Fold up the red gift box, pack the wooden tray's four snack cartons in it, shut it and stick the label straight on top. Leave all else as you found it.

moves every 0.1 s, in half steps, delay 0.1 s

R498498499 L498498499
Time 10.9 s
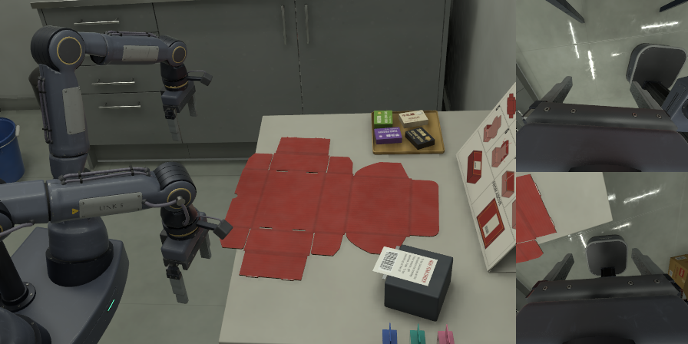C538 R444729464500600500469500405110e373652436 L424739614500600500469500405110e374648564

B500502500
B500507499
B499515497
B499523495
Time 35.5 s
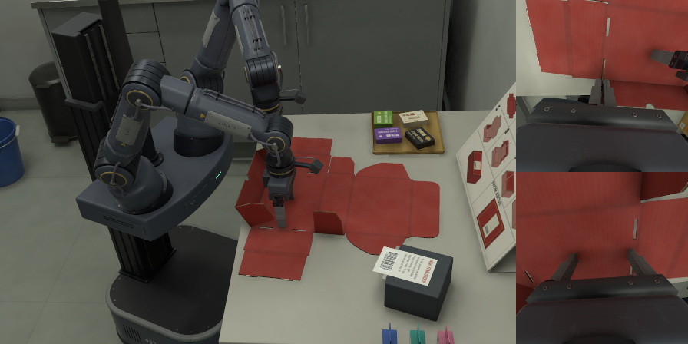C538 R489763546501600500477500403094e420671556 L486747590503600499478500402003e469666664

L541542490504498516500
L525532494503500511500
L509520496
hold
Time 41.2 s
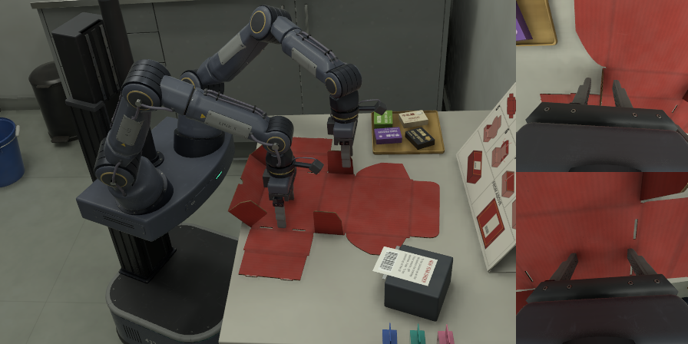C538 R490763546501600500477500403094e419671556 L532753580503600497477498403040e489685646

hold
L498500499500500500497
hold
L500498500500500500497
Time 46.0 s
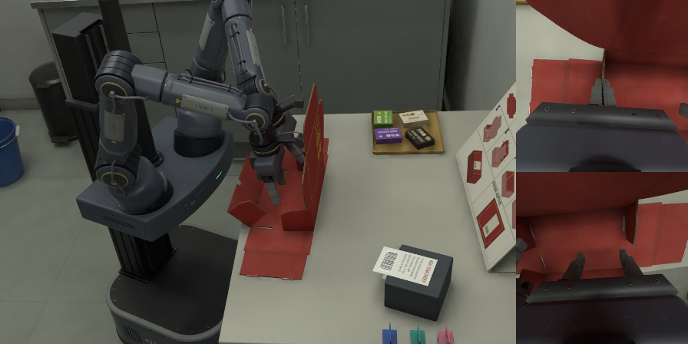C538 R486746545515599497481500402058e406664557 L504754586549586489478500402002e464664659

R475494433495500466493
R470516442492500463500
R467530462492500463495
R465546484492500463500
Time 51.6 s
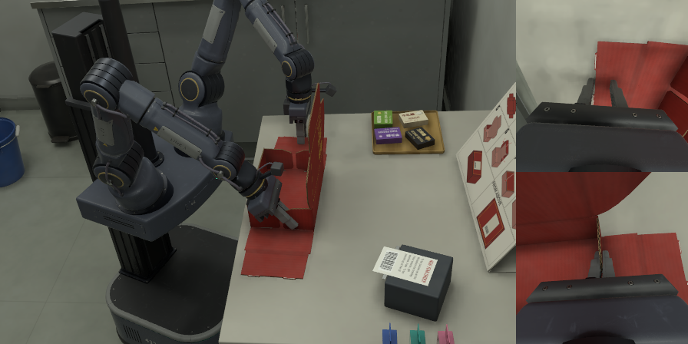C538 R495760530560579488481500402002e399665551 L504763622499600493482493402029e467665682

L498494492497500501500
L498482492495500501500
L497468489492500502500
L497458486490500501500
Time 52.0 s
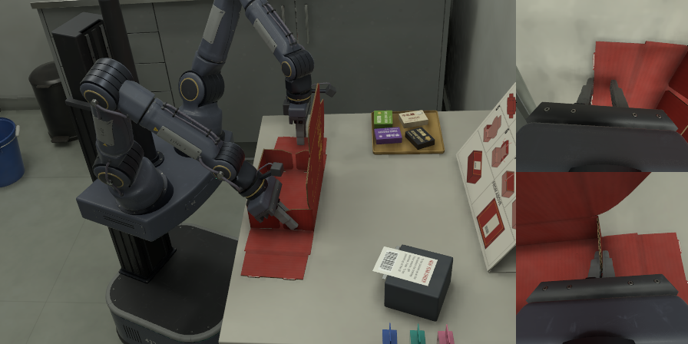C538 R495760529560579488480500402002e399665551 L503762621498600493482492402031e467665682

L495450478487500502500
L493442465483500501500
L489440449480502502500
L485448435479502504500
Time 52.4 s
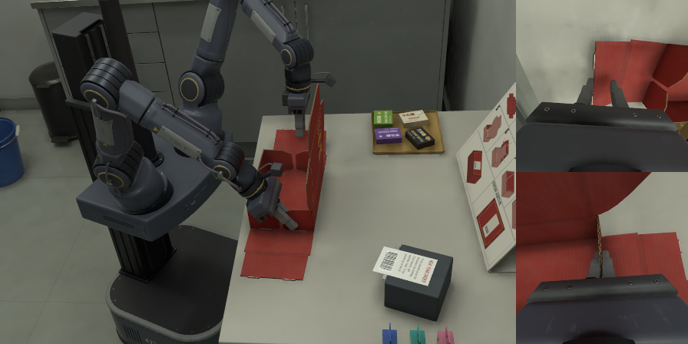C538 R495760529560579487480500402002e399665551 L503753618497599486482485403031e463664685

L483460427479500504500
L486480431482500503500
L489494449487500502500
L493500473
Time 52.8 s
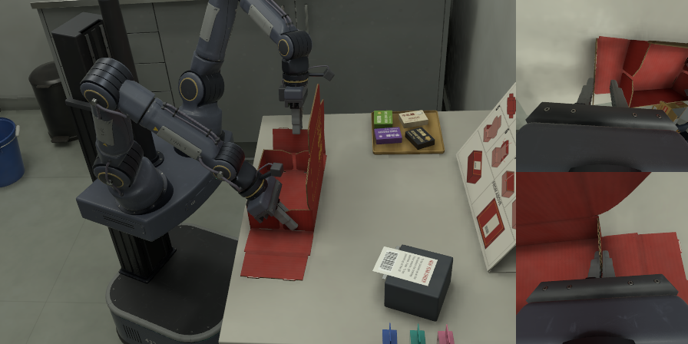C538 R495760529560579487480500402002e399665551 L500744605495596474482474405030e463664683

hold
hold
hold
L504496533500500500485
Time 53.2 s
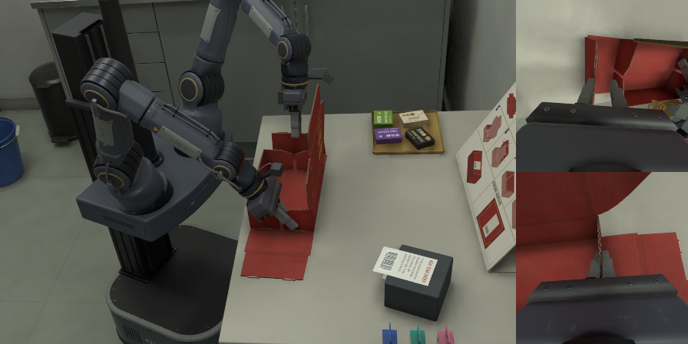C538 R495759529560579487480500402002e399665551 L500744602495596472482471406030e464664682

L511494567503500499477
L518498595509500496500
L519506600516500493470
L520520591520500491500
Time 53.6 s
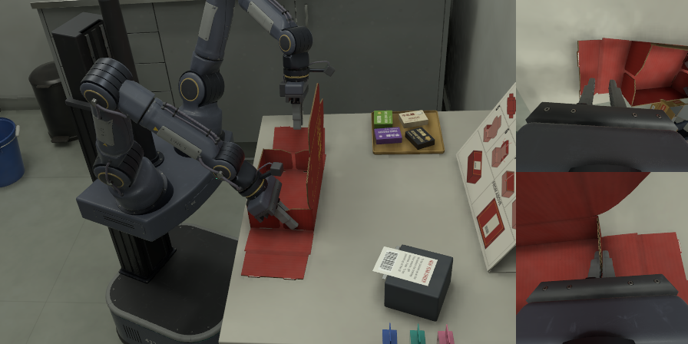C538 R495759529561579488480500402002e399665551 L501744610495596473482472406026e460663687

L517536573521500489500
L509556543517500491500
L501568517510500495500
L496566488501500498500
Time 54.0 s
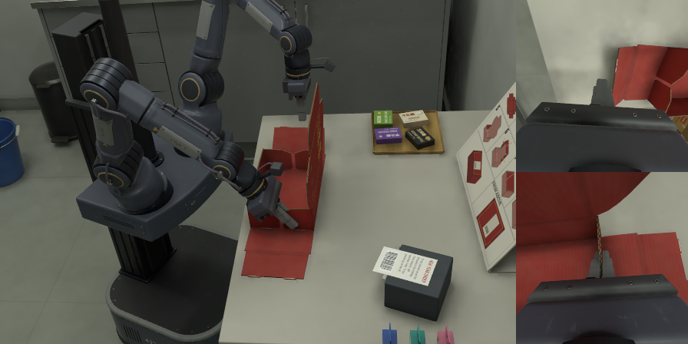C538 R495759530561579488481500402002e399665551 L505751628502599486481487403000e457662690

L493552465490500501500
L489530444476500504500
L485512435466502505500
L486500438464502506500
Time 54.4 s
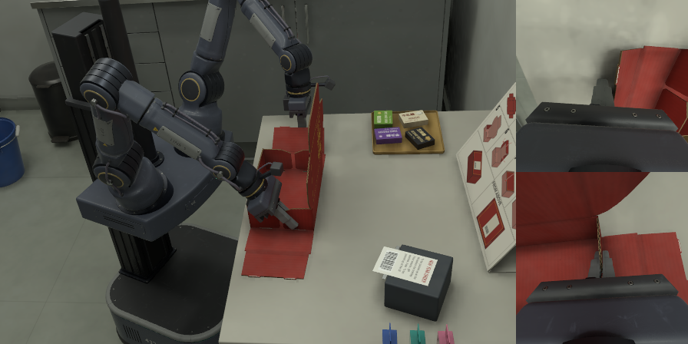C538 R495759530561579488481500402002e399665551 L504762622501598481481482404000e463664686

L489498452466502505500
L493486465474502501500
L496474476483502494514
L500458481482502487500
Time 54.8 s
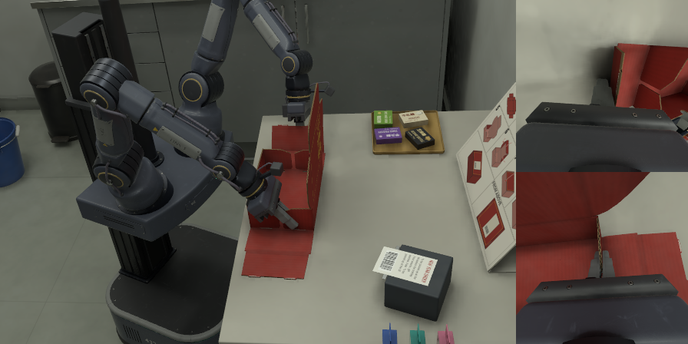C538 R495759530561579488481500402002e399665551 L502762612498591460481460410000e465665688

L502454480479502480535
L507452476478502475500
L508460472478502475540
L508466467480504474540
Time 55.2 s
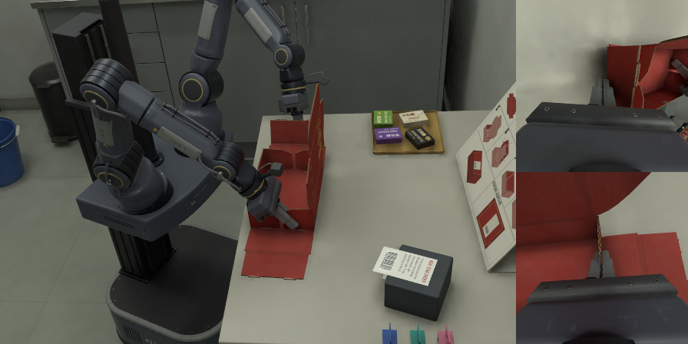C538 R495759529561579488480500402002e399665551 L503753608508585448474451417009e458663692

L509474461486504473540
L507480457491502476528
L504486458495500481500
L500492472497498489500
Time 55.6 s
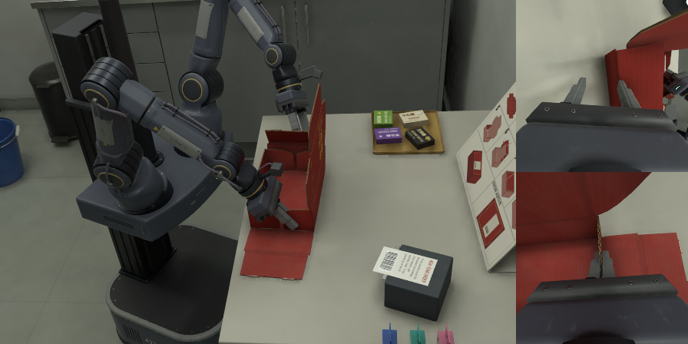C538 R495759529560579487479500402002e400665551 L505748600521576439463448423065e456663692

hold
hold
hold
hold
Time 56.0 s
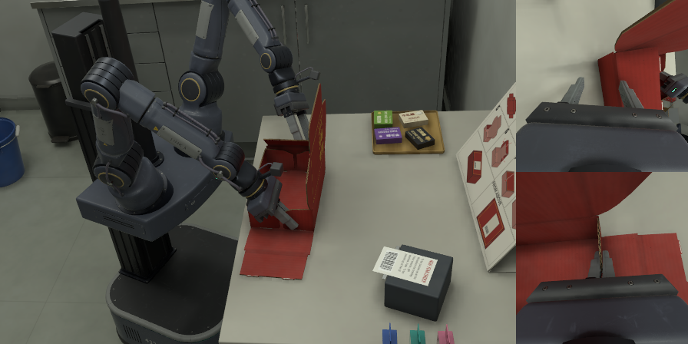C538 R495759529561579487480500402002e399665551 L505747597525574438461449423066e457662691

L499490474499502495500
L497484447497504489500
L481488430498502487500
L465500437502500492496
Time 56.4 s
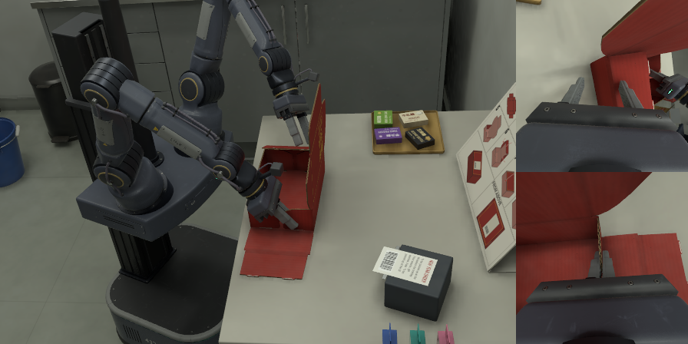C538 R495759529561579488480500402002e399665551 L505745590527573437457450424065e458662688

L468514453513494494500e495492439
L483520474525486494489
L497522489531480491500
L503522499534478490481
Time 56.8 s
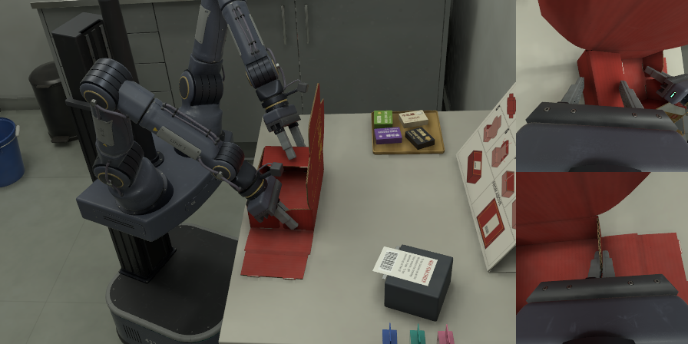C538 R495759529561579488481500402002e399665551 L500747581534578447460461417062e457661676

L504524505536478491500
L505528503534480495490
L508532510535480493500
L510530511532480489493
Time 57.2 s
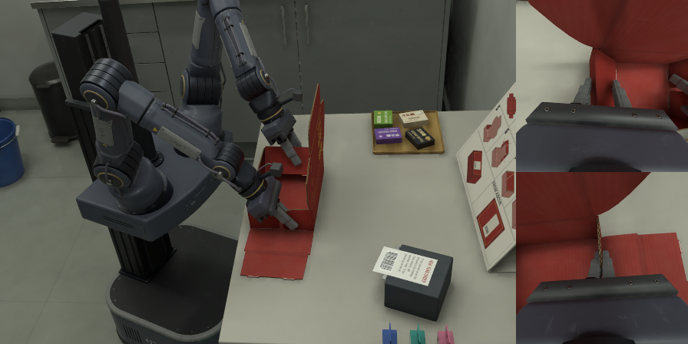C538 R495759529561579488480500402002e399665551 L501752582546585474472485405038e455660663

L516522519531480484500
L520512521526480480496
L519506523522482483500
L517506522517486487490
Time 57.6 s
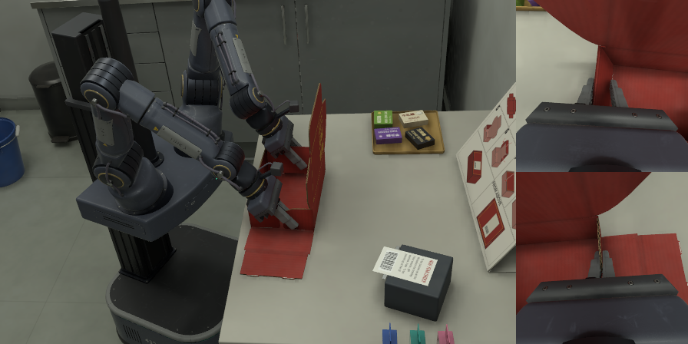C538 R495759530561579488480500402002e399665552 L504755585558582497485507401030e452662649

L513506517510492492490
L507506511506494494490
L507506509504496498490
L507506509504496498490
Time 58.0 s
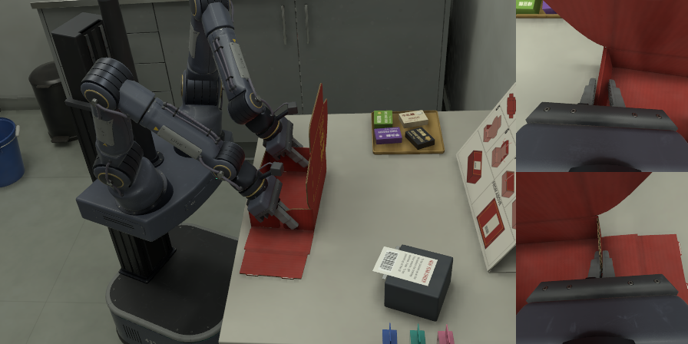C538 R495759529561579488480500402002e400665551 L505755586561579503489512401023e450663645

hold
hold
L503506507505494499490
L503506507505494499490
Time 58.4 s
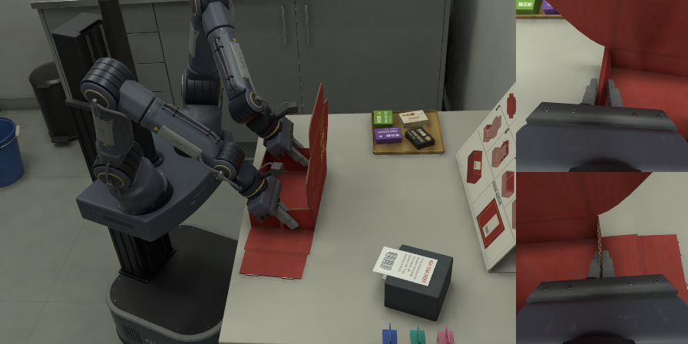C538 R495759529561579487480500402002e400665551 L506755586561579502488511401018e451663646

L503506507505494499491
L504506505505494499491
L504506505505494499492
hold
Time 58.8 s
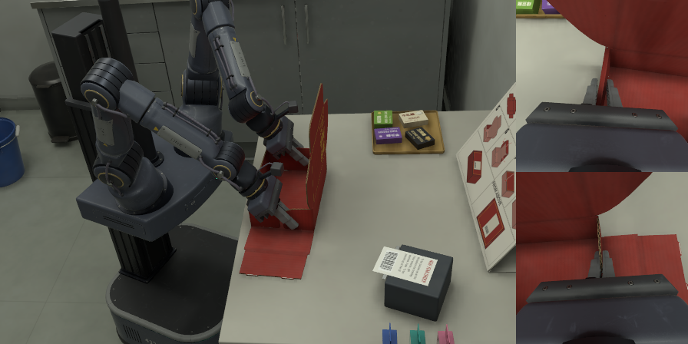C538 R495759529561579487480500402002e400665551 L506755587561579501487511401016e451663646

hold
hold
hold
hold
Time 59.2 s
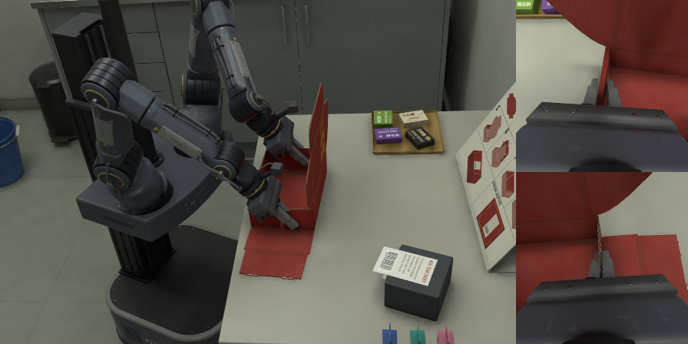C538 R495759529561579487480500402002e400665551 L506755587561579501487511401015e451663647

hold
hold
L504510505504494498507
L504514505
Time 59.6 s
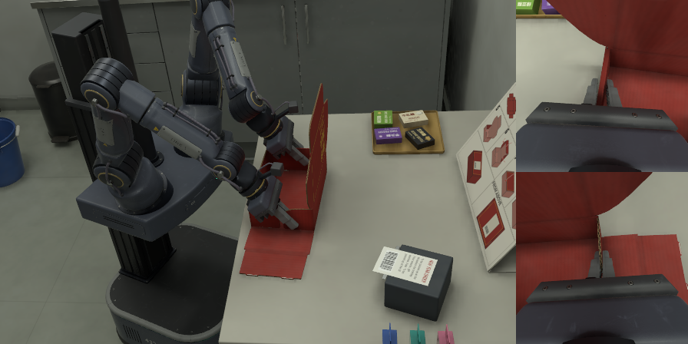C538 R495759529561579487480500402002e400665551 L506755587561579501487511401015e451663647

L504520505507492497500
L504526505507492497500
L502534504505494499507
L502542504
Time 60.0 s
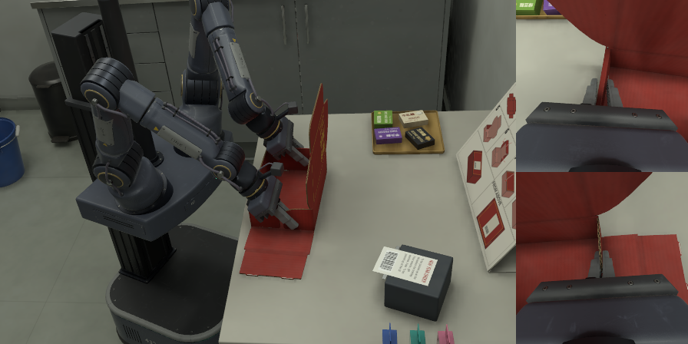C538 R495759529560579487480500402002e400665551 L506755587562579502488512401018e451663645

L501546503504494500507
L501546503504494500500
L501542503504494500507
L501540503
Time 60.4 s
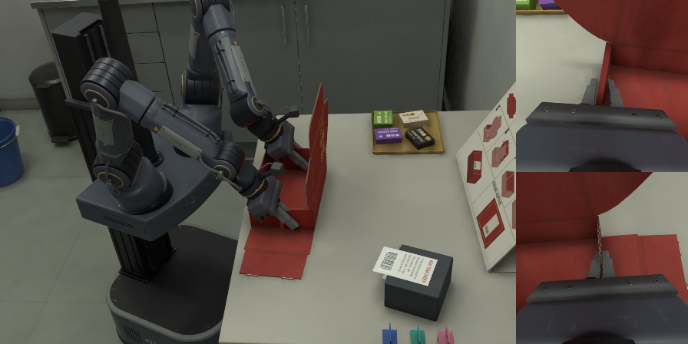C538 R495759529560579487480500402002e400665551 L506758587560580503488512401020e451664644

L503536502
L503534502502498492507
hold
hold
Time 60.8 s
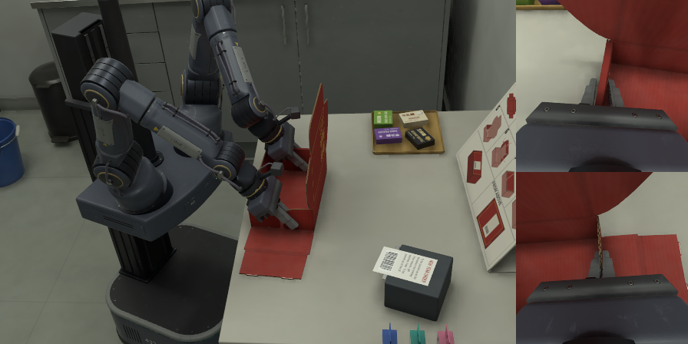C538 R495759529560579487480500402002e400665551 L506759587559581503489512401021e452664644

hold
hold
hold
L504530500
